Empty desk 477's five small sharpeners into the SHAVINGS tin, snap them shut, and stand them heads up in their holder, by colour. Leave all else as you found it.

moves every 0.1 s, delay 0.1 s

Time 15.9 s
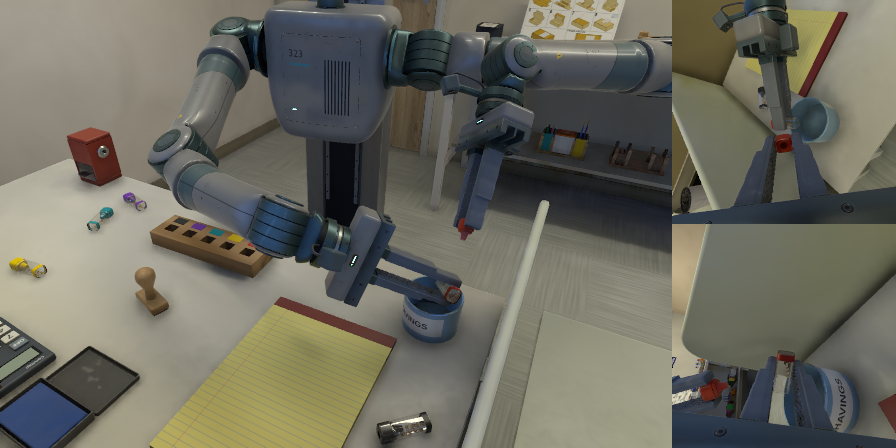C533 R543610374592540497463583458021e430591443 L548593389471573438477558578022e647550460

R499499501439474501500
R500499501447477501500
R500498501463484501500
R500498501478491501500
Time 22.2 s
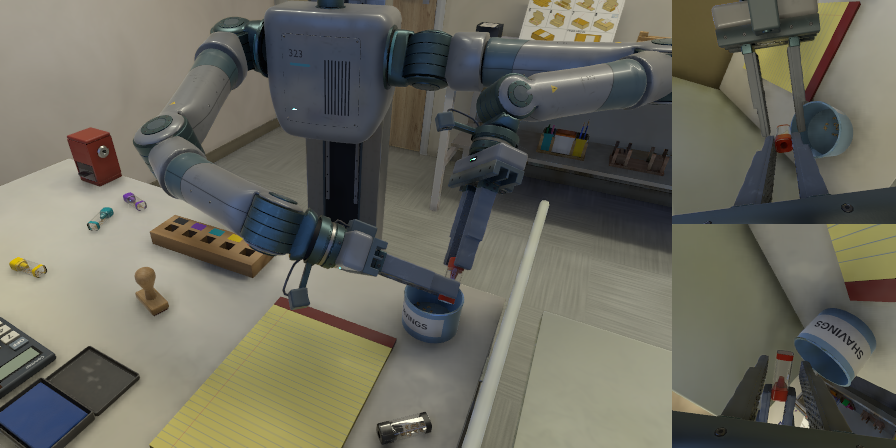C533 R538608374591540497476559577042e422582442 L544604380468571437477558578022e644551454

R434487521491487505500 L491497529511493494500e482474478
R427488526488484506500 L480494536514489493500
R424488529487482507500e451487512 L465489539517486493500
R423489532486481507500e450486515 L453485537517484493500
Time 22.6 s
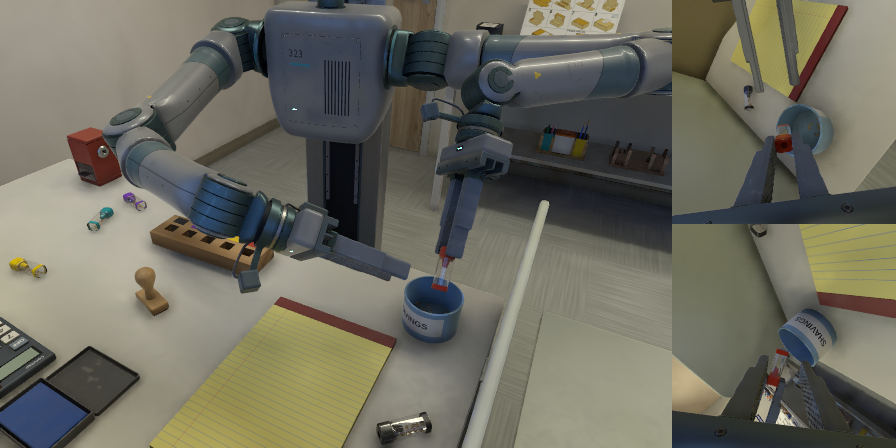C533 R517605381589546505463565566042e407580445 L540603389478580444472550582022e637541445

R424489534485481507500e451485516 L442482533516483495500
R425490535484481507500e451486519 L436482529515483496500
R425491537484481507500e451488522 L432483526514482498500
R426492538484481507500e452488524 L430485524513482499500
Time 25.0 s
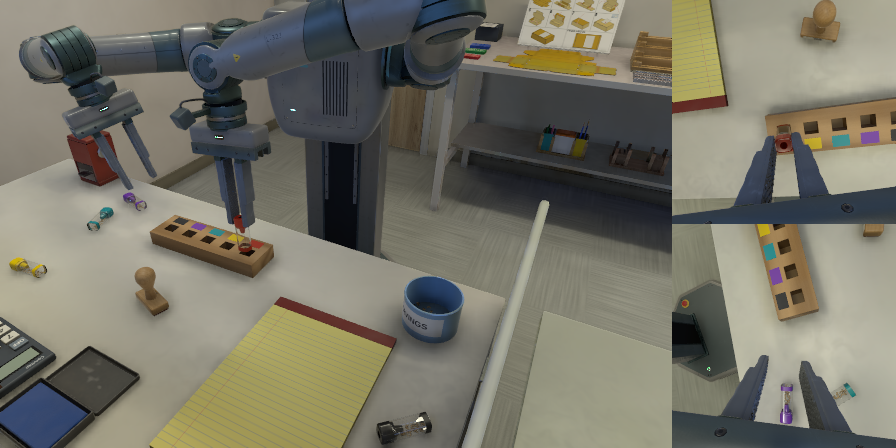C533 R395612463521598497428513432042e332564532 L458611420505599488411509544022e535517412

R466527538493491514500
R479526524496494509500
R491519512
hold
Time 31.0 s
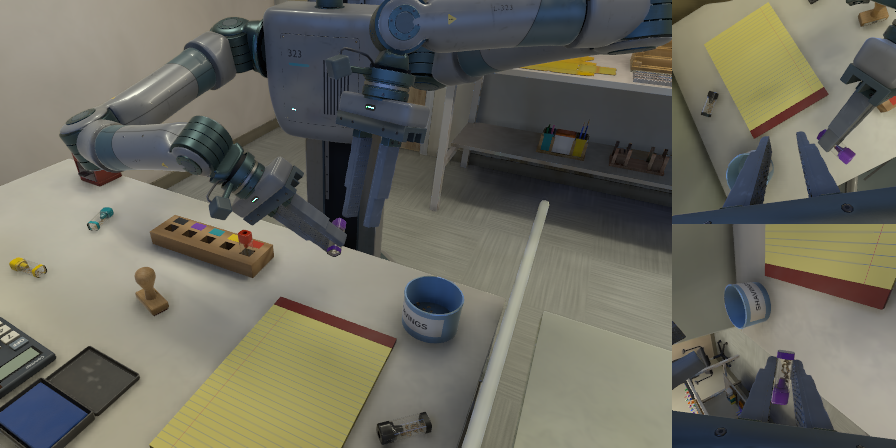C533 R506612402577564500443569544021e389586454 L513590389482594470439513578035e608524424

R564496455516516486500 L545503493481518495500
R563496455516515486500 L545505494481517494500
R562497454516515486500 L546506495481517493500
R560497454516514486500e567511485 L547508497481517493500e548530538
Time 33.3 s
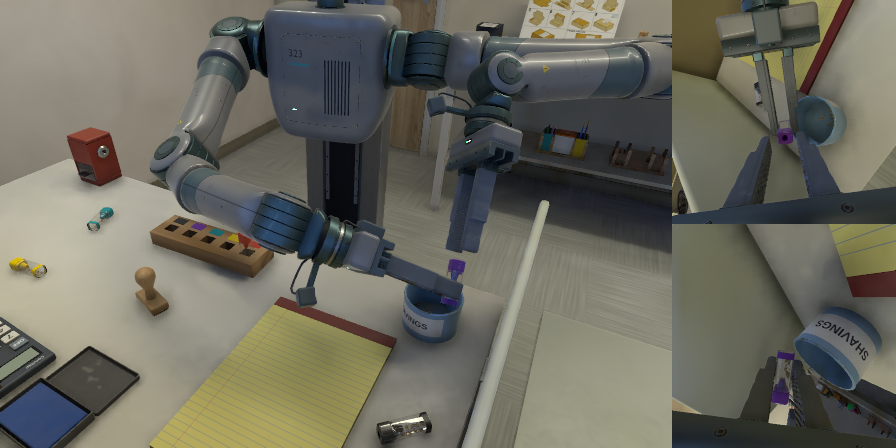C533 R543610374591540494480558579021e429593444 L546599383477575438479558579035e642548451

L499499501
hold
L498501499
L496506496
L495511493
L494514491
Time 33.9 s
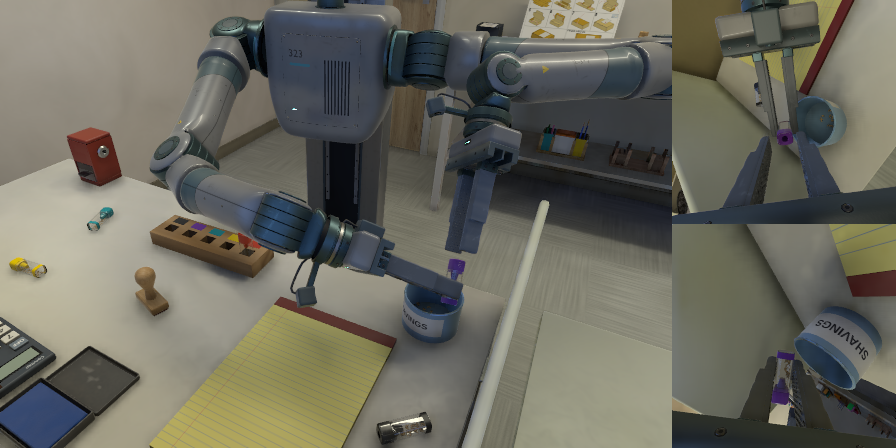C533 R543610374591540494480558579021e429593444 L545600382477575438479558579035e641548450

L495512491
L497508494
L498503497499501500500
L499501500
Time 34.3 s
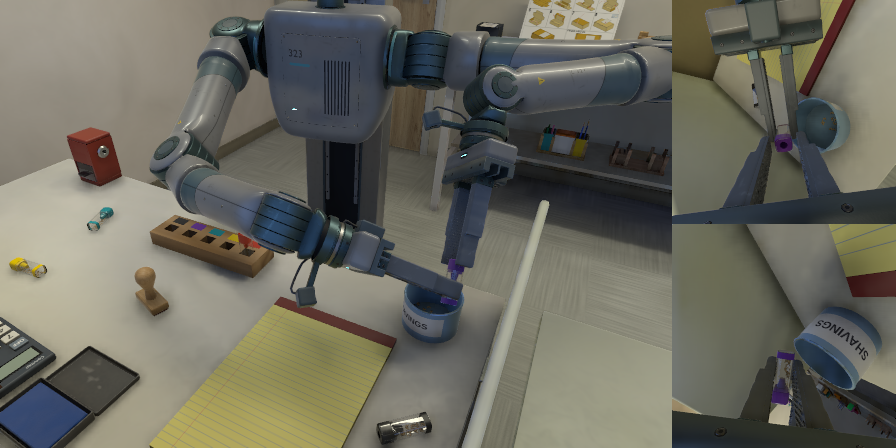C533 R543610374591540494480558579021e429593444 L544604379477575439479558579035e640548448

hold
hold
L500499501500500499466
hold
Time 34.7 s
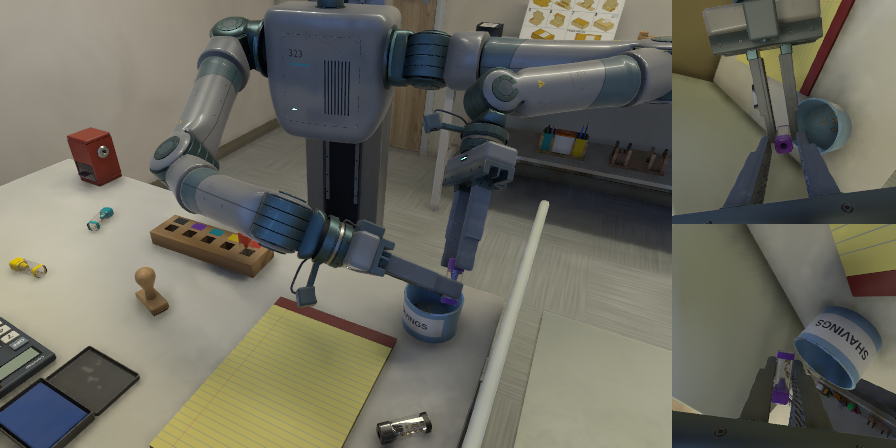C533 R543610374591540494480558579021e429593444 L544604379476575438480558579035e640549448

hold
hold
hold
hold
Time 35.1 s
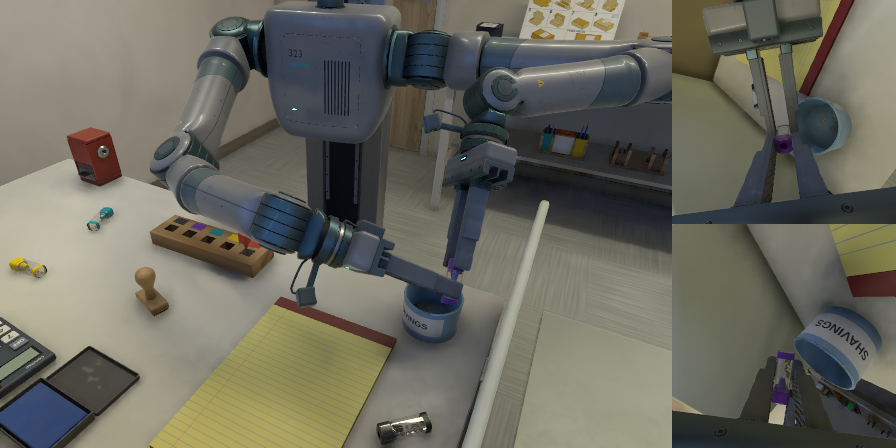C533 R544610374592540494480558579021e429593444 L544604379476575438480558579022e640549448

L500494505
L501490508500499499500
L503484513
L504480517500499498500
L505477518500498498500
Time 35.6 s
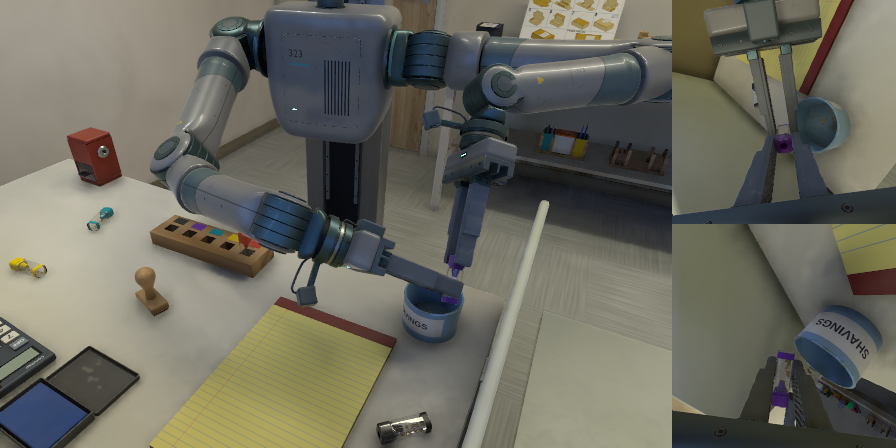C533 R543610374592540494480558579021e429593444 L544602381477575438480558579022e640548448

L506477519501498498500
L505477518
R499499501497499500500 L505479517
R499499501486494501500 L504485513
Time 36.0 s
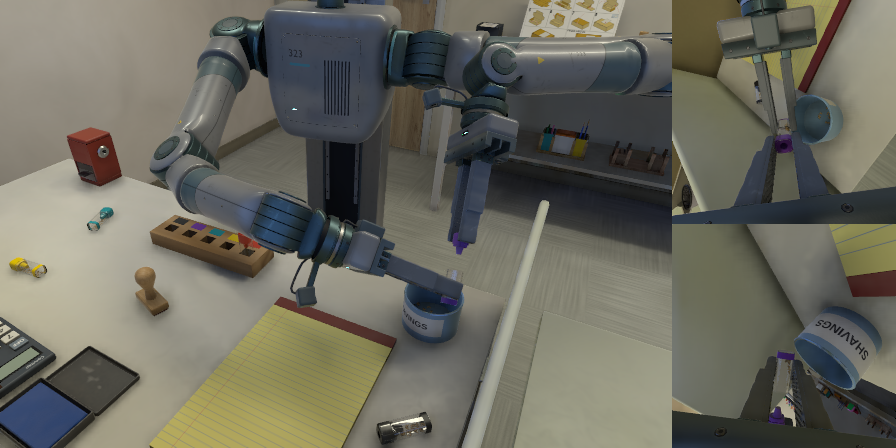C533 R543610374591540494480558579021e429593444 L547595386480576438480558579022e642547451

R499499501472488501500
R500498502456481502500
R500499501445476503500e506506502
R500499502438473504500 Le500496501
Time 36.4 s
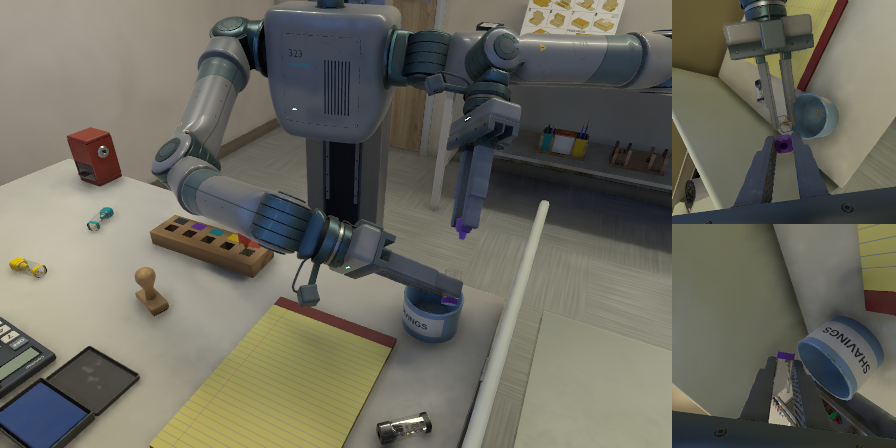C533 R543610374592540494470578555021e430595445 L548592389480576439480558579022e642546452

R499499502435472504500
R499499502434471504500
R499498501434471504500
R500498501434471504500
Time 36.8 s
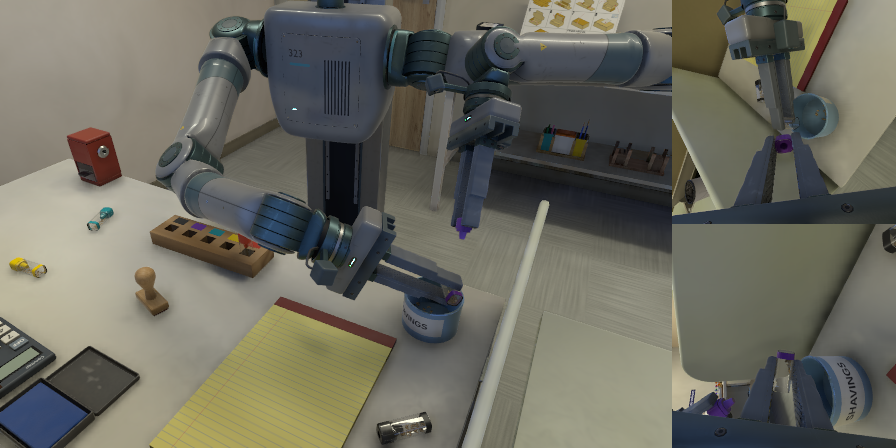C533 R543610374592540494460591486021e431597445 L547592389480576438480558579022e643545452

R500499501435472504500e506504501
R500499501439474504500
R499498501447477503500
R499498501463484502500
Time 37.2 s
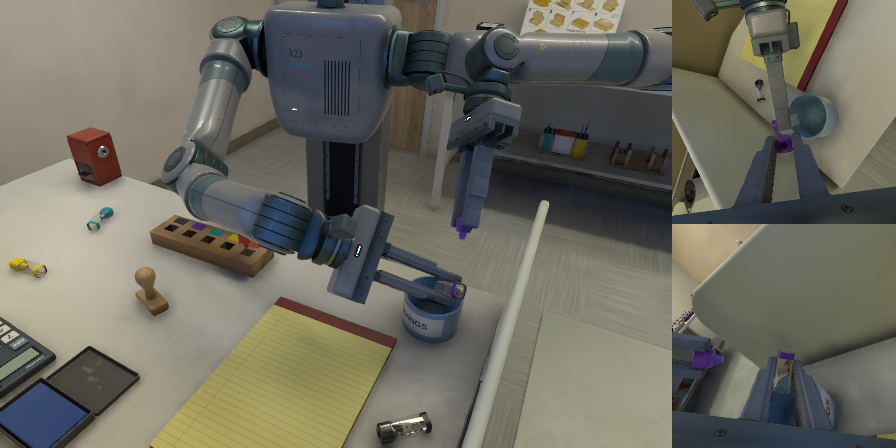C533 R544610374592540494468563429021e432598446 L548592389480576439480558579022e643545452

hold
hold
R499499502498500500500
R499499502512505499500
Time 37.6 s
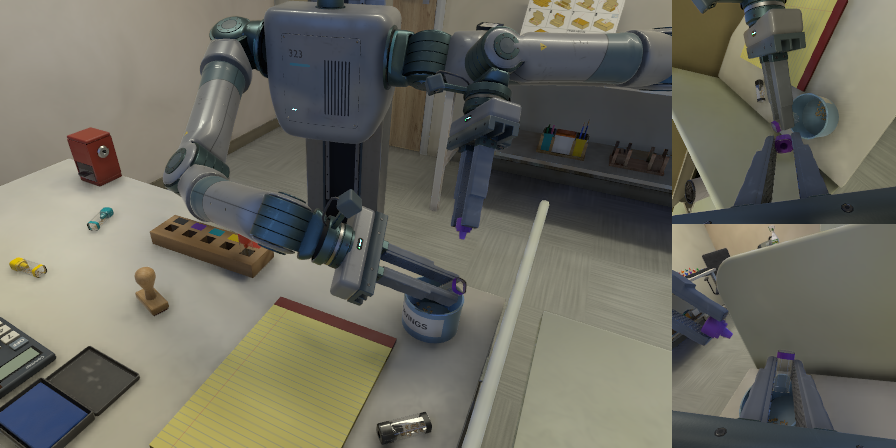C533 R543610374592540494479536409021e433599446 L548592389480576439480558579022e643545452

R499499502527512498500
R499499501543519497500
R500498501554524497500e498493498
R500498501561527496500
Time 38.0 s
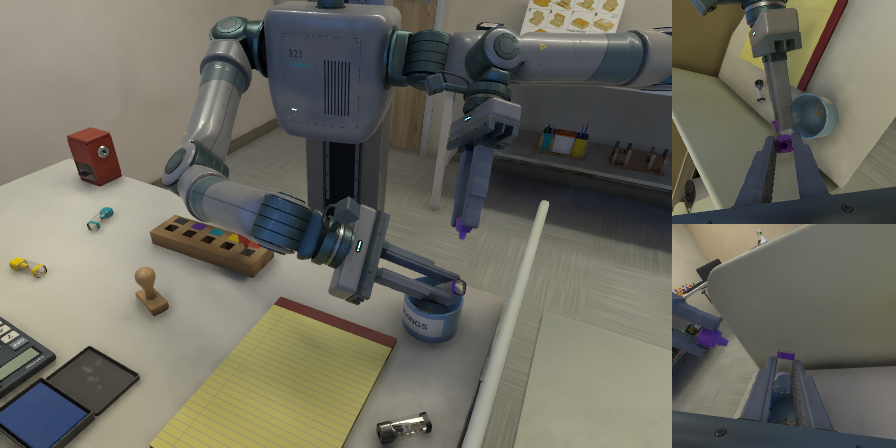C533 R543610374592540494471554421021e433599446 L548592389480576439480558579022e643545452

R499498501564528496500
R499498501566528496500e499491497
R499499502566528496500
R500499502567529496500
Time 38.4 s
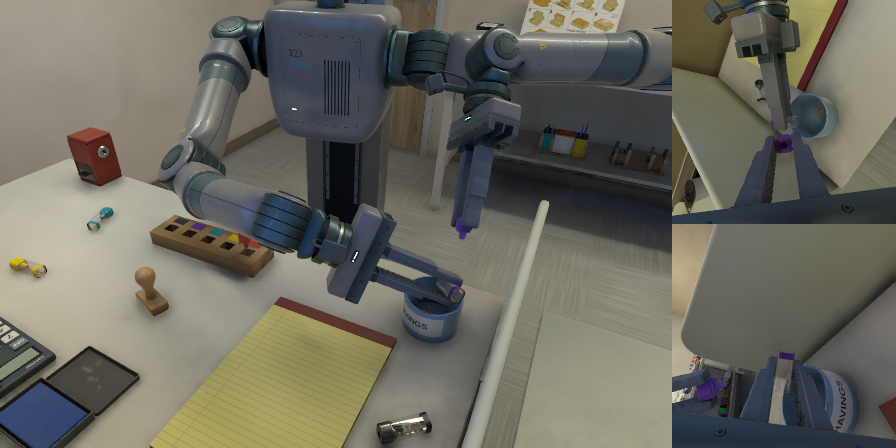C533 R543610374592540494460591489021e431596445 L547592389480576439480558579022e643545452

R500499502566529496500e496492498 L499501500
R500498501561527496500 L496511490501501500500
R499499501553523496500 L493523481503502499500
R499499501536516497500 L491528478506502498500
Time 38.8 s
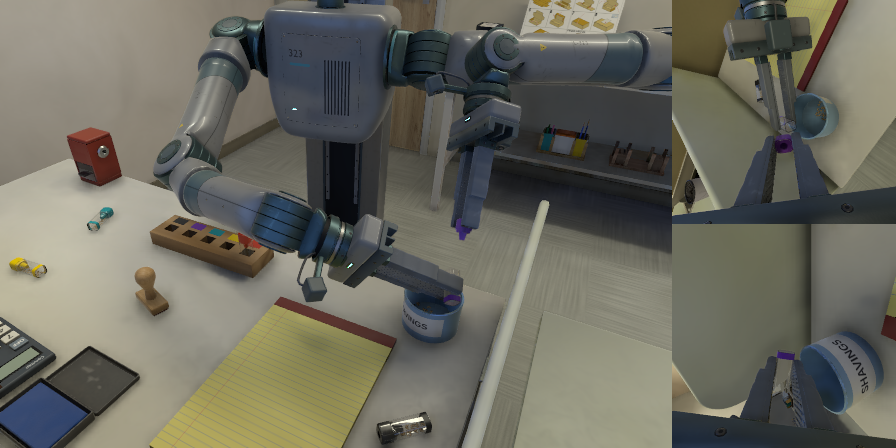C533 R544610374591540494471575559021e429594445 L547594387480577439480558579022e642546451

R499499500521509498500 L492525481508500496500
R499498501 L494518487508499495500
L497512492507498495500
hold
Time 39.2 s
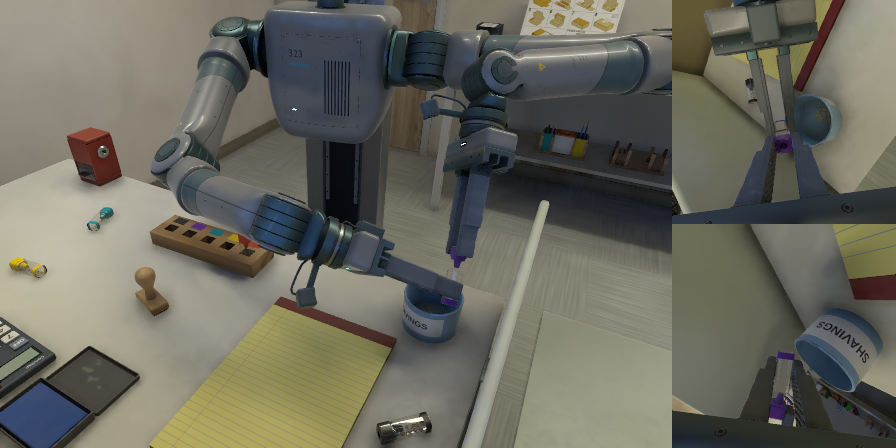C533 R543610374592539494480559578021e429594444 L545602381483582445483552584022e637543444

hold
hold
hold
hold
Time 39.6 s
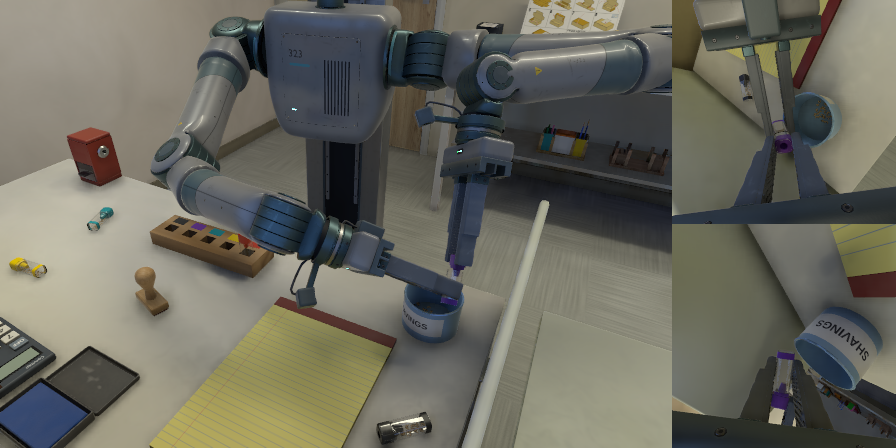C533 R543610374592539494480559578021e429594444 L545603380485584448483550585022e635543443

L498500500
L498501499
L497501499
L497500499
L497498498
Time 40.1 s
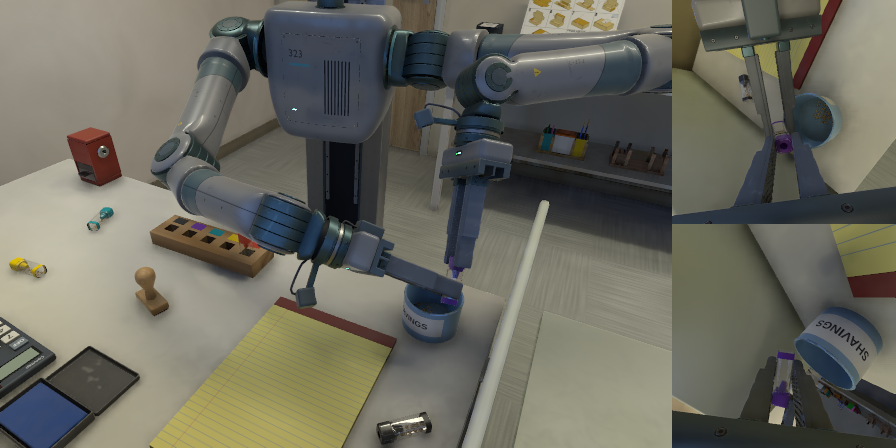C533 R543610374592539494480559578021e429594444 L544604380485584448483550585022e635543442

L496496498
R500499502500500500500 L496496497500500500500
hold
R500499502 L497498498497501502500
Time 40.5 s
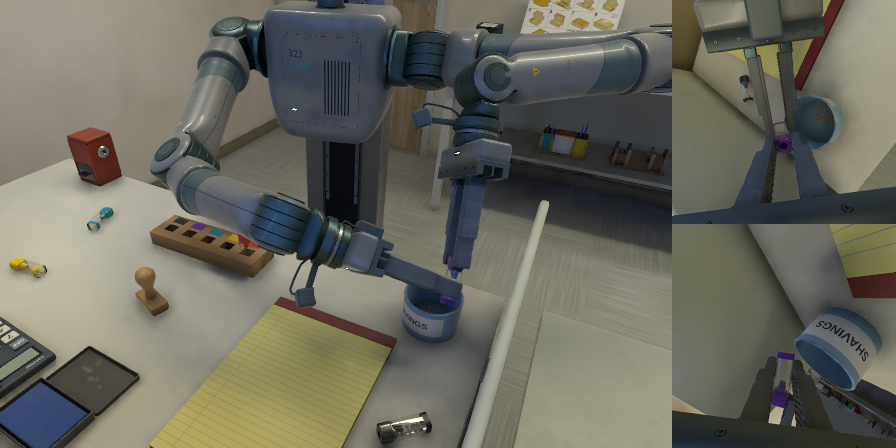C533 R543610374592539494480558579021e429594444 L544603379485584448483549585022e634542441

L498500499493502504500
L499502499489503507500
L500503499488503508500
R502496505 L500504499491502506500
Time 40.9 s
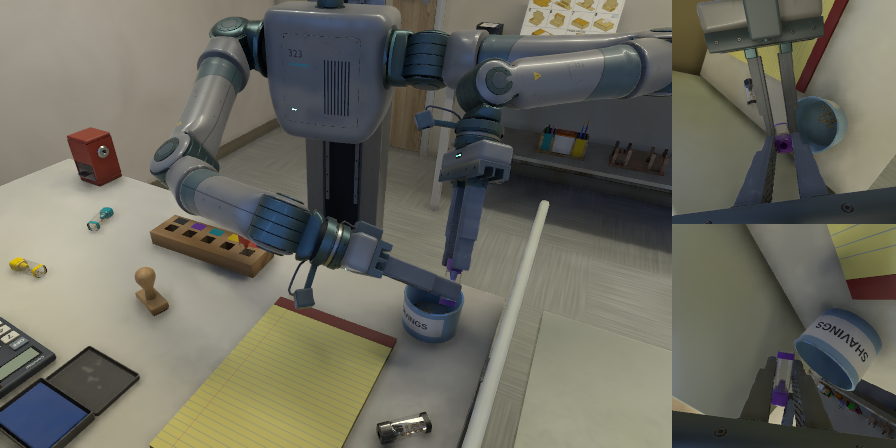C533 R543610374592540494480558579021e429594444 L544604379480579442482555581022e637546445

R502494507500499499500 L499504498
R503492508500498498500 L498505497
R503490509500497497500 L497507495499500500500
hold
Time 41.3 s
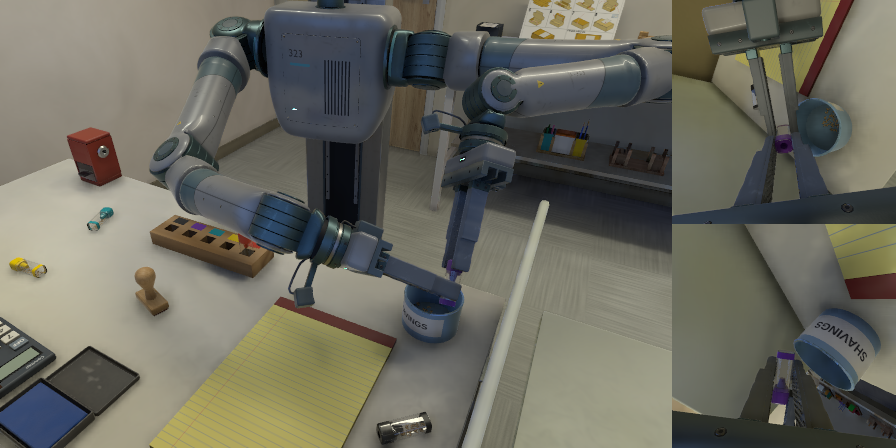C533 R543610374592540494480558579021e428594445 L543604379476576439481558579022e639548447

L500506496
R505491508500498498500 L501503498
R504494506500499499500 L501500501
R503496504 L501498502
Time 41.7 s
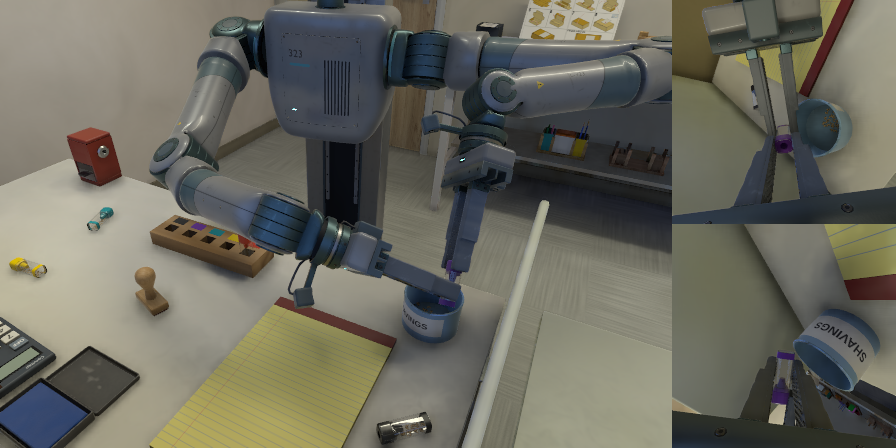C533 R543610374591540493480558579021e428594445 L544604379476575439481558579022e640548447

R501497503500499500500 L501497503
R501498502 L501497503
hold
hold
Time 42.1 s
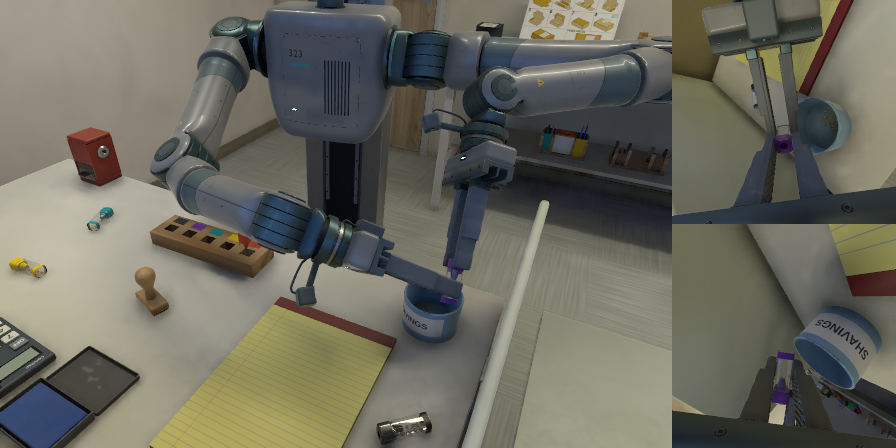C533 R544610374592540494480558579021e429594444 L544604379477575439481558579022e640548448

L499498502
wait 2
R499500500500500500521
hold
R499499501
hold
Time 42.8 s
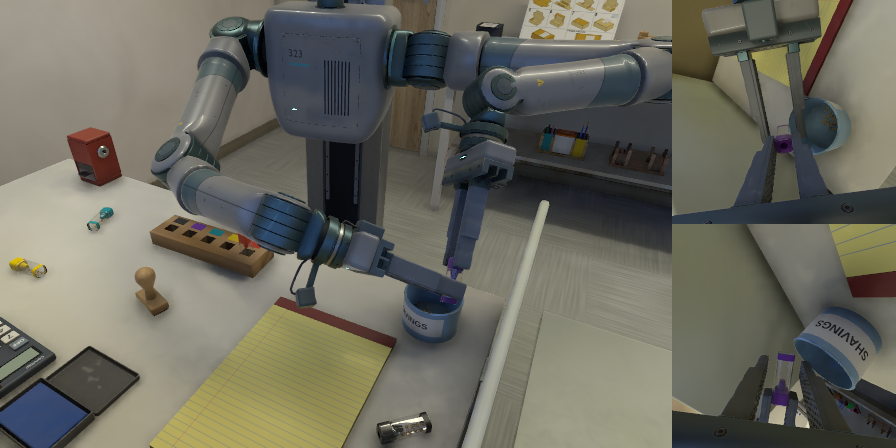C533 R543610374592540494480558579042e429594444 L544604380477575439481558579022e640548448

R494496502
R484492503
R470490506499500501500e472496502 L499498506501498499500
R454491513497499503500e456495505 L499496514503496498500
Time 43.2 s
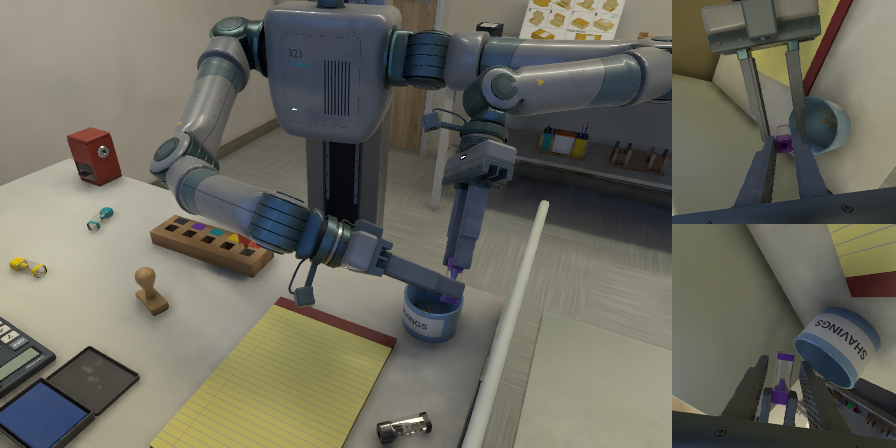C533 R541609374592540494480558579042e426594445 L544604379477575439481558579022e640548448

R441494520496497506500 L494493527507492496500
R432497526495496508500 L486489540511488494500e470467470
R428500530495494509500 L473486548514484493500e453454455
R426501532495494510500 L459484550515483494500e433444446
